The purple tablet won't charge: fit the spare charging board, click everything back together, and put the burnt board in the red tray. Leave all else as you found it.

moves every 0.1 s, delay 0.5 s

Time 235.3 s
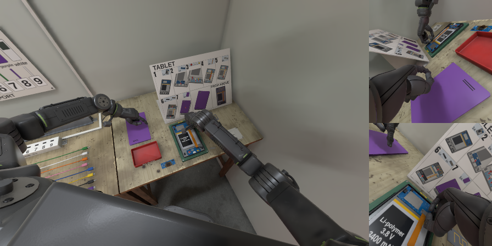C555 R506656352499600504464496593000t514530591i516549592m505537562r492533555l482533549e562611270 L439653351501600497407500464000t527435580i524408602m504466554r492468550l481469546e389576285 E513554

R546498458
R546500458
R545503458
R543507460e541495462
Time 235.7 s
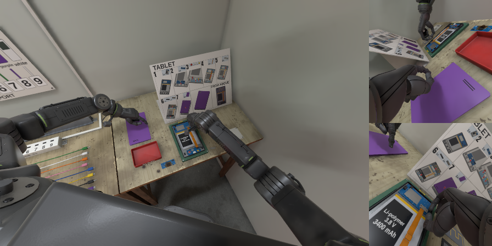C555 R511654347499600505464495593002t515529591i516550592m505537562r492533555l482533550e571613264 L439653351501600497407500464000t527435580i524408602m504466554r492468550l481469546e389576285 E513554

R535513467e533494468
R524517478
R513516488
R506511495
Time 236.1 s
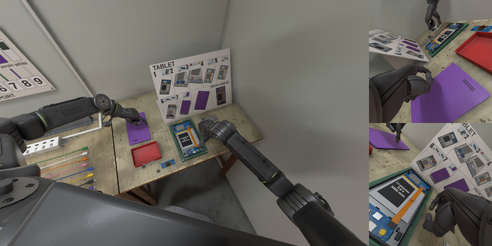C555 R526653334499600505464495593002t515529591i516551592m505537562r492533555l482533550e586615251 L438653351501600497407500464000t527435580i524408602m504466554r492468550l481469546e389576286 E513554

R502505498
hold
hold
hold
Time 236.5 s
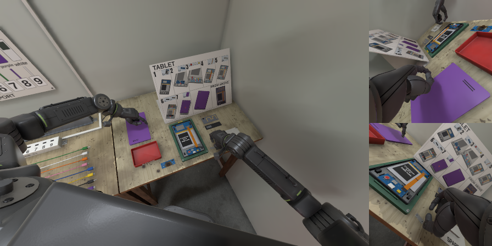C555 R536657324498600505464495593002t515529591i516551592m505537562r492533555l482533550e594614242 L438652351501600497407500464000t527435580i524408602m504466554r492468550l481469546e388576286 E513554

hold
hold
hold
hold
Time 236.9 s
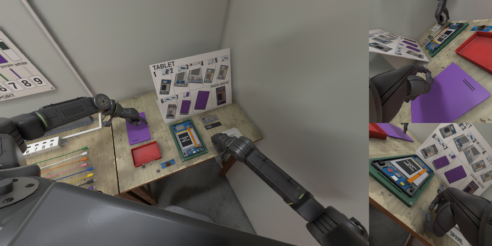C555 R537659323499600504464496593002t515529591i516551592m505537562r492533555l482533550e594614242 L438653351501600497407500464000t527435580i524408602m504466554r492468550l481469546e389576286 E513554

R501500499500502500500
R501500499500505500500
R500501499500507500500
R500501499500507500500
R501501499500507500500
R501501500501507500500
R501501500501508500500
R500502499500508500500
R500503499500507500500
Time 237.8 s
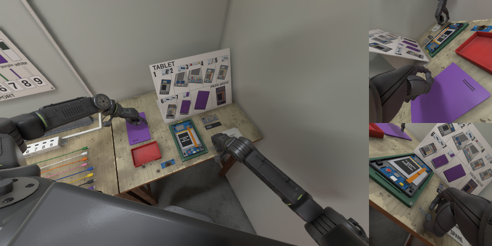C555 R537659323499600504469496595002t515529591i516551592m505537562r492533555l482533550e592615241 L438653351501600497407500464000t527435580i524408602m504466554r492468550l481469546e389576286 E513554

R500505499500506500500
R500508499
R501510499
R501508499
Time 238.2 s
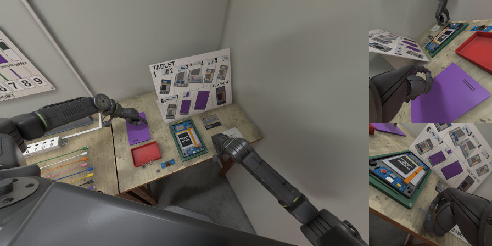C555 R537660324499600504477495597002t515529591i516551592m505537562r492533555l482533550e590617240 L438653351501600497407500464000t527435580i524408602m504466554r492468550l481469546e389576286 E513554

hold
Ri499500500
hold
Rt500504500i500495500
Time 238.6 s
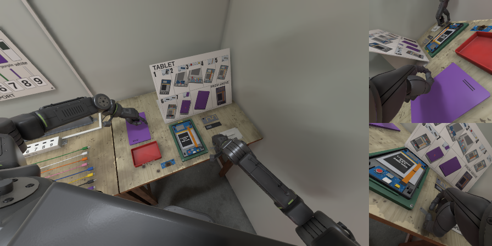C555 R537662324499600504483496598002t515529591i516551592m505537562r492533555l482533550e588618239 L438653351501600497407500464000t527435580i524408602m504466554r492468550l481469546e389576286 E513554

hold
hold
Rt500500499i500499500
Rt501502498i501497498m500500499r500500499l501500499
Rt501505497i501495497m500500497r500500497l501500498
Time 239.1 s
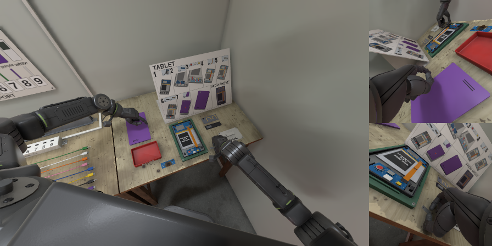C555 R537663324499600504484496599002t514529590i515550591m505537562r492533555l482533550e588618239 L438653351501600497407500464000t527435580i524408602m504466554r492468550l481469546e389576286 E513554

hold
Rm500500497l500500498
Rm500500497r500500498l500500498
Rr500500498
hold
Rm500500497r500500498l501501498
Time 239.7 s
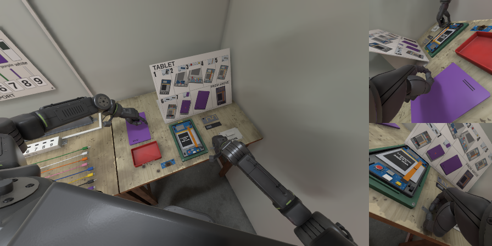C555 R537663324499600504484496599000t515530590i516548591m506537561r492533554l482533549e588618239 L438653351501600497407500464000t527435580i524408602m504466554r492468550l481469546e389576286 E513554

R501500499
R501497499
R501495499m500500498r500501498l500500498
R501492499
R501493499
R501495499
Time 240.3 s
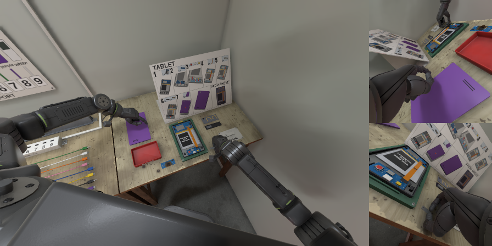C555 R537663324499600504484496599000t515530590i515548591m506537555r492533550l482534545e588618239 L438653351501600497407500464000t527435580i524408602m504466554r492468550l481469546e389576286 E513554

hold
Ri501494497m500501499r500501499l500501499
hold
hold
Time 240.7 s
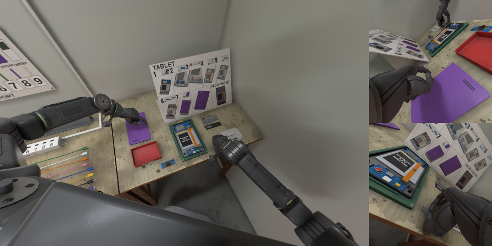C555 R537662324499600504484496599000t515530590i515548591m506537554r492534548l482534543e588618239 L438652351501600497407500464000t527435580i524408602m504466554r492468550l481469546e389576286 E513554

R499493498
R495486498500498500500t500506497r499501499
R484480498500495500500
R471480498500491500500
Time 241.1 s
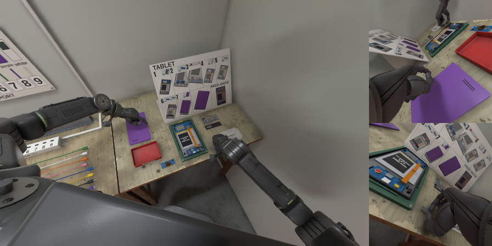C555 R537661324499600504484496599000t515530590i515548591m506538553r492535548l482535543e588618239 L438653351501600497407500464000t527435580i524408602m504466554r492468550l481469546e389576286 E513554

R459486497500488500500
R455495497500486500500
R463504497500488500500
R475508498500492501500
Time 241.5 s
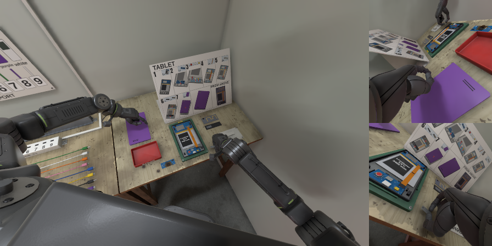C555 R536659324499600504483496598000t515530590i515548591m506538553r492535547l482535542e588618240 L438652351501600497407500464000t527435580i524408602m504466554r492468550l481469546e389576286 E513554

R487507498500496501500 L501499499
hold
hold
hold
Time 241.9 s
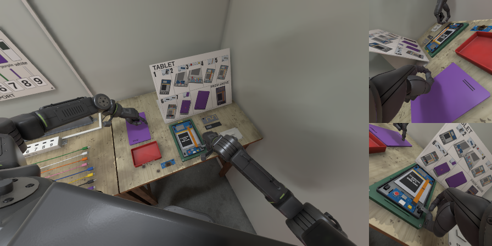C555 R523655323499600504470496595000t514530590i515548592m506538553r491536547l482535542e584619244 L438653351501600497407500464000t527435580i524408602m504466554r492468550l481469546e389576286 E513554

hold
hold
hold
hold
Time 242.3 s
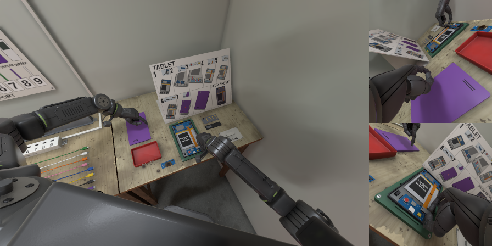C555 R518657323499600504465496593000t514530590i515548592m506538553r491536547l482535542e581619246 L438653351501600497407500464000t527435580i524408602m504466554r492468550l481469546e389576286 E513554

hold
R501500499500501500500
R501500499500502500500
R500500500500503500500
R500500500500503500500
R501501500500503500500
R501501499500503500500
R501500499
R501500499501502500500
hold
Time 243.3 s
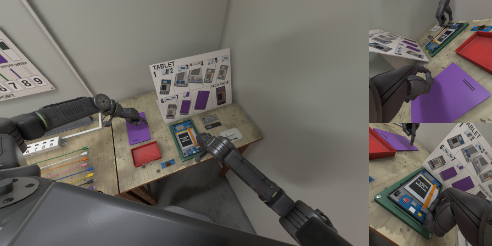C555 R518657323498600504467496594000t514530590i515548592m506538553r491536547l482535542e580620246 L438653351501600497407500464000t527435580i524408602m504466554r492468550l481469546e389576286 E513554

R500501499
R500501499500500500500
Rt502505498i501496498
Rt500502499i500499499
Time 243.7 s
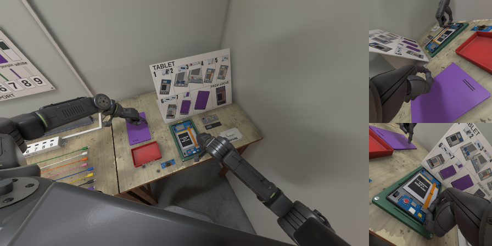C555 R518658323499600504470496595000t514530590i515548592m506538553r491536547l482535542e579620245 L438653351501600497407500464000t527435580i524408602m504466554r492468550l481469546e389576286 E513554

R501500499t500499500i500501500
Rt500498500
Rt500497500i500502500
Ri499504500m500499503r500500501l500500502
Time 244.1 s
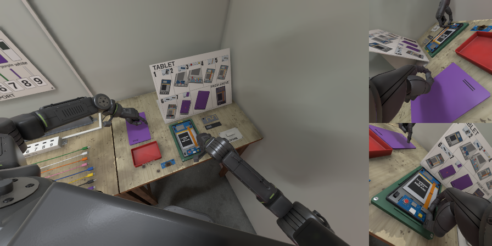C555 R518658323499600504471495595000t514530590i515548592m506538553r491536547l482535542e579621245 L438653351501600497407500464000t527435580i524408602m504466554r492468550l481469546e389576286 E513554

Rm500500505r500498505l500499502
Rm500500505r500499504l501498505
Rm500500505r500499506l500499503
Rm500500504l501498503
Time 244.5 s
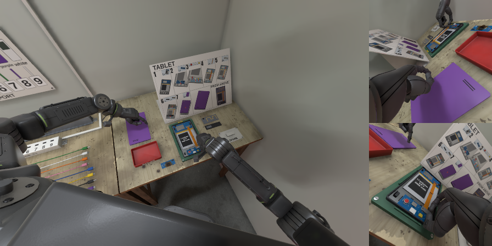C555 R518658323499600504470496595001t514530590i515548591m506538553r491536547l482535542e579621245 L438653351501600497407500464000t527435580i524408602m504466554r492468550l481469546e389576286 E513554

Rm500499504r500499504l501499502
R500497499r500500502l501499502
R500496499
R501496499l500500501
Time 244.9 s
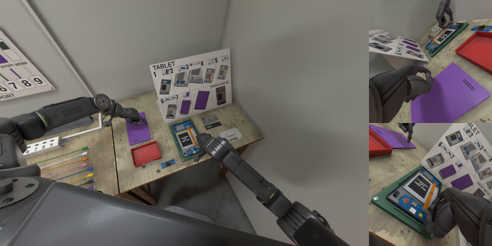C555 R519658323499600504470496595005t514527590i515552592m506538557r491534551l482534546e579621245 L438653351501600497407500464000t527435580i524408602m504466554r492468550l481469546e389576286 E513554

hold
hold
Rl500501501
hold
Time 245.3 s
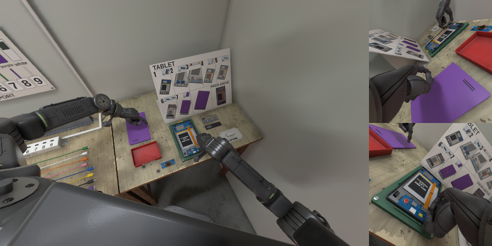C555 R518658323499600504470496595005t514527590i515552592m506537562r491534555l482532549e579620245 L438653351501600497407500464000t527435580i524408602m504466554r492468550l481469546e389576286 E513554

hold
R499499498500498500500t501504500i501495500
R497499497500496500500
R496499497501495500500i501495500
R496500497501495500500t500503500i500495500
Ri500495500
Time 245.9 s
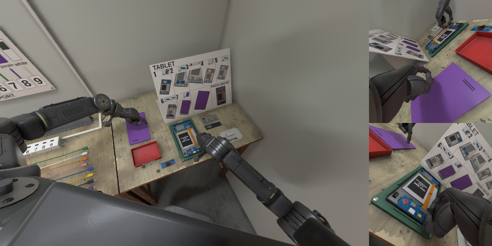C555 R519657323499600504470496595005t514527590i515552592m506536562r491534555l482533550e579620245 L438653351501600497407500464000t527435580i524408602m504466554r492468550l481469546e389576286 E513554

Rt500503500
Rt500503500
Rt500504500i500498499
R501502499t500502500i500499499
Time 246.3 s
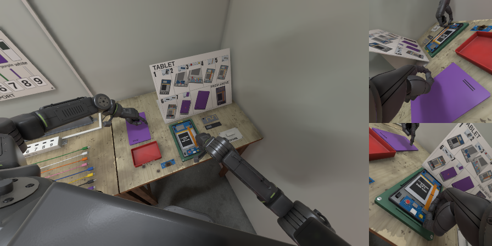C555 R517657323499600505466495594000t515531590i516547592m506536562r491534555l482533550e580620246 L438653351501600497407500464000t527435580i524408602m504466554r492468550l481469546e389576286 E513554

R501505499t500502499i501496498l500500499
R500508499m500500498r500500498l500500498
R500508499m500500497
R501508499t501504498i501495498r500500498l501500498
Rt501506497i501493497m500500497r500500498l501500498
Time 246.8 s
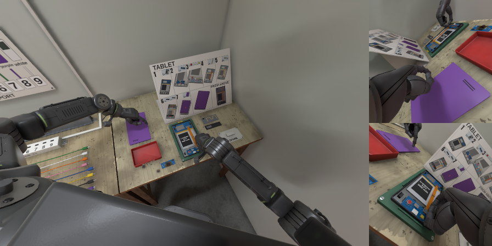C555 R517657322499600505465495593000t515534591i516544592m506536562r491534555l482533550e580620246 L438653351501600497407500464000t527435580i524408602m504466554r492468550l481469546e389576286 E513554

Rm500500497r500500498
Rr500500498l500500498
R501502498m500500497r500500498
R501498498i501495498e503498503
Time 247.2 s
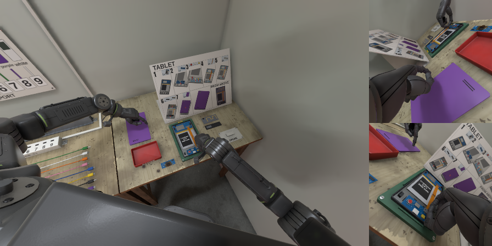C555 R517659323498600505465495593000t514534590i516542591m506537560r491534553l482533548e579620246 L438653351501600497407500464000t527435580i524408602m504466554r492468550l481469546e389576286 E513554

R501494498t501504499i500498499m499500500r500501500
R500490498t501500500i499503500m500500505r500500503l500500501
R500491498t500497501i499507501m500500507
Rt500496501i499506501m500500505r500500503
Ri499504501r500500502l500500501
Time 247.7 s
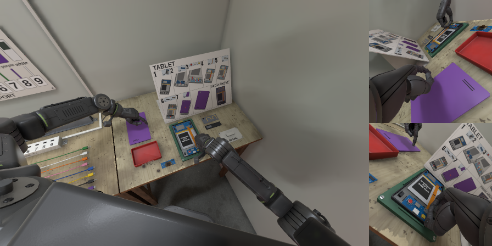C555 R517659323498600505465495593000t514533589i517542590m506537556r491534551l482533546e580620246 L439653352501600497407500464000t527435580i524408602m504466554r492468550l481469546e389576286 E513554

Rm500500501r500500502l500500501
Rm500500501l500500501
Rr500500501l500500501
R503496503l500500501
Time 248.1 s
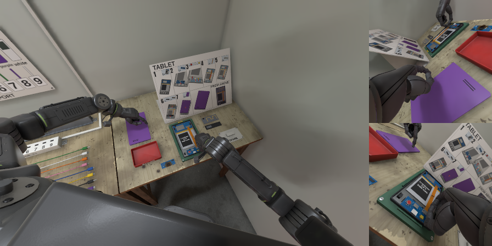C555 R517656322499600505465495593000t515532590i516546591m506536560r492534553l482533547e581619246 L438652351501600497407500464000t527435580i524408602m504466554r492468550l481469546e389576286 E513554

R507492509l501500501
R516490522t500495500i499505500l501500501
R525491536t500490500i499511500
R533494548499500500500l500500501
R538496554
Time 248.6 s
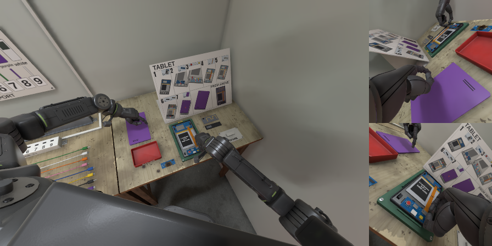C555 R517656322499600505465495593000t514529591i515549592m505536562r492534555l482533548e581619247 L438653351501600497407500464000t527435580i524408602m504466554r492468550l481469546e389576286 E513554

R539498557
R539501556500500500500
R534507548
R524515533
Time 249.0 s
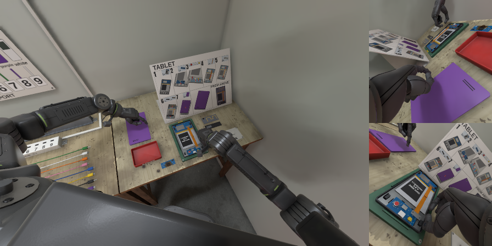C555 R522654331499600504464496593010t514523591i514556592m505536562r492534555l482533549e583616253 L438652351501600497407500464000t527435580i524408602m504466554r492468550l481469546e389576286 E513554

R514516517
R507512506
hold
hold
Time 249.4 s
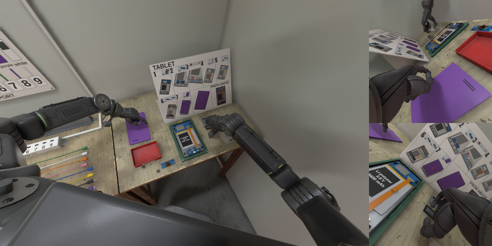C555 R533654347499600503464497593016t514520591i514560592m505536562r492534555l482533550e583611261 L438652351501600497407500464000t527435580i524408602m504466554r492468550l481469546e389576286 E513554

R500500499500500500500
hold
hold
hold
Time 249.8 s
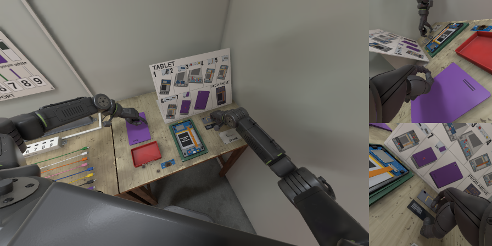C555 R540658356499600503464497593016t514520591i514560592m505536562r492534555l482533550e581608266 L438652351501600497407500464000t527435580i524408602m504466554r492468550l481469546e389576285 E513554

hold
hold
R501505499500501500500
R501510499500502500500
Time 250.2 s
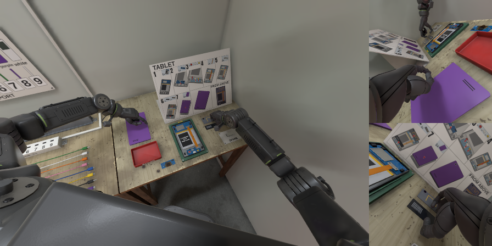C555 R539659356499600503464497593016t514520591i514560592m505536562r492534555l482533550e581608266 L438653351501600497407500464000t527435580i524408602m504466554r492468550l481469546e389576285 E513554

R500512499
R500511499
R500507499
hold
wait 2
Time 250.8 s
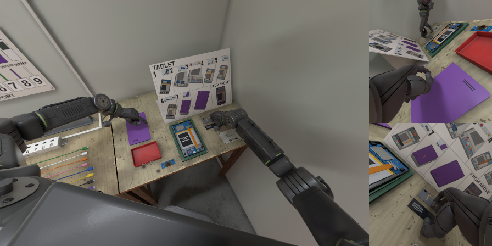C555 R540660356499600503465497594016t514520591i514560592m505536562r492534555l482533550e580608266 L438652351501600497407500464000t527435580i524408602m504466554r492468550l481469546e389576285 E513554

Rt500505500i500495500
hold
Ri500495500
Rt500499499i500499499
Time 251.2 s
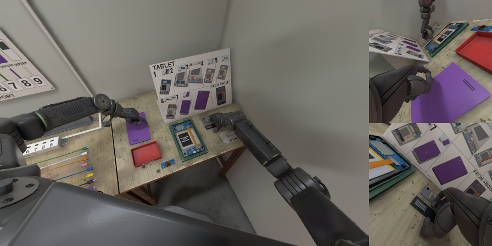C555 R539663356499600503466497594016t514520591i514560592m505536562r492534555l482533550e579609266 L438652351501600497407500464000t527435580i524408602m504466554r492468550l481469546e389576286 E513554

Rt500502498i501496498m500500499r500500499
Rt500503498m500500498r500500498l500500498
Rm500500497
Rt500504499i500495499r500500497
Rt501505499i501494498m500500497l501500498
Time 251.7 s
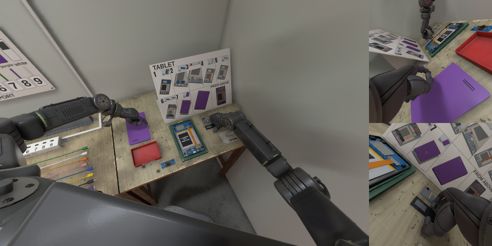C555 R539663356499600503466497594012t514522591i514557592m505536562r492534555l482533550e579609266 L438653351501600497407500464000t527435580i524408602m504466554r492468550l481469546e389576286 E513554

Ri501493498r500500498
Rt501507498i501492497m500500497r500500498l501501498
hold
Rt501509497i502491496m500500497r500500498l500500498
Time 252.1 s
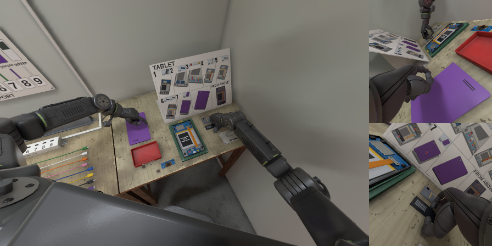C555 R539663356499600503466497594012t514522590i515556591m505536560r492534554l482533548e579609266 L438653351501600497407500464000t527435580i524408602m504466554r492468550l481469546e389576286 E513554

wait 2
R501495499m500501498r500501498l500501499
R500489498
R495479492
R489473483
R480475471
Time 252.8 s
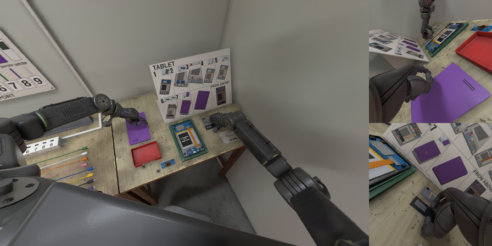C555 R539663356499600503466497594012t514522591i515556592m505537555r492534550l482534545e579609266 L438653351501600497407500464000t527435580i524408602m504466554r492468550l481469546e389576286 E513554

R473481461
R467489454e503512479
R465494451
R464498450500499500500
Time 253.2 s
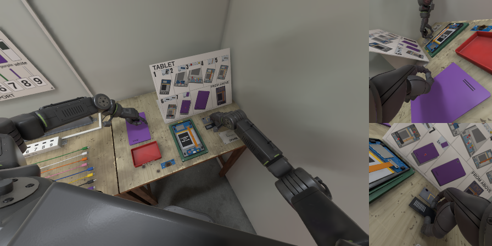C555 R538659355499600503466497594012t515522591i515556592m505538553r492535548l482535544e581609264 L438653351501600497407500464000t527435580i524408602m504466554r492468550l481469546e389576285 E513554

R464500449r500501499l500501499
R464501450
R466502453499499501500
R473506463
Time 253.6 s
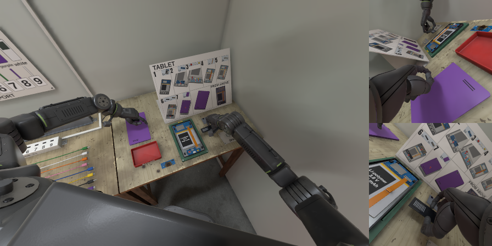C555 R529653343499600503466497594012t515522591i515556592m505538553r492535548l482535544e582613258 L438653351501600497407500464000t527435580i524408602m504466554r492468550l481469546e389576286 E513554

R482509475
R491509486
hold
hold
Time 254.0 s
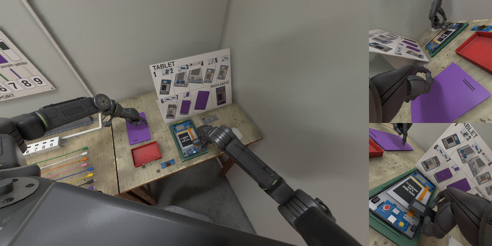C555 R517653327499600504465496594012t515522591i515555592m505538553r492535547l482535543e579619250 L438653351501600497407500464000t527435580i524408602m504466554r492468550l481469546e389576286 E513554

hold
hold
hold
hold
